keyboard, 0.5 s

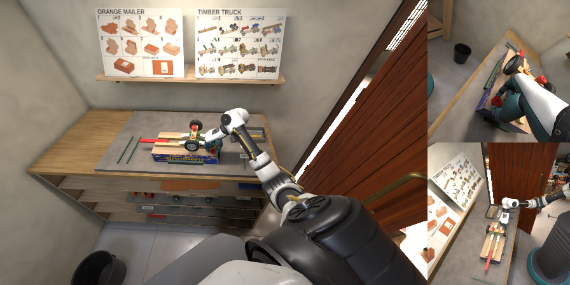R -5 580 503, 0 100 0, -100 0 6, 12, tips 15 28 124, 15 65 126, 6 43 74, -10 40 66, -21 39 60. Base. Head -33 46. Camera 689, 0 72 69, 100 0 0

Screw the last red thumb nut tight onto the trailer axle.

> x12 thumb 1 10 -3 index 1 -10 -3 middle 1 0 -3 ring 0 0 -3 little 1 0 -3
